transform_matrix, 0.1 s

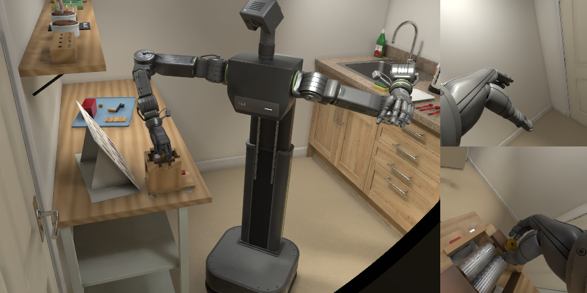R 446 -242 166, 0 0 -100, 53 85 0, 34, tips 12 16 105, 20 62 105, 5 62 105, -8 33 55, -18 33 50. L 390 501 450, 57 -25 -79, -79 -45 -42, 81, tips 13 10 103, 18 -89 104, 3 -90 105, -11 -90 102, -24 -88 86. Base. Camera 1571 520 924, -80 -37 -47, -44 90 2
right matrix: -0.847 0.531 0.000 0.446 0.531 0.847 0.001 -0.242 0.001 0.001 -1.000 0.166; gripper: 0.034; thumb: 0.012 0.016 0.105; index: 0.020 0.062 0.105; middle: 0.005 0.062 0.105; ring: -0.008 0.033 0.055; little: -0.018 0.033 0.050
left matrix: 0.250 -0.786 0.566 0.390 -0.857 -0.452 -0.249 0.501 0.451 -0.422 -0.786 0.450; gripper: 0.081; thumb: 0.013 0.010 0.103; index: 0.018 -0.089 0.104; middle: 0.003 -0.090 0.105; ring: -0.011 -0.090 0.102; little: -0.024 -0.088 0.086
base: 0.000 0.000 0.000

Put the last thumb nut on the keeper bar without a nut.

right matrix: -0.848 0.530 -0.001 0.446 0.530 0.848 0.000 -0.242 0.001 0.000 -1.000 0.169; thumb: 0.013 0.016 0.105; index: 0.021 0.062 0.105; ring: -0.008 0.033 0.056; little: -0.017 0.033 0.050
left matrix: 0.250 -0.785 0.566 0.390 -0.857 -0.452 -0.248 0.501 0.451 -0.423 -0.786 0.451
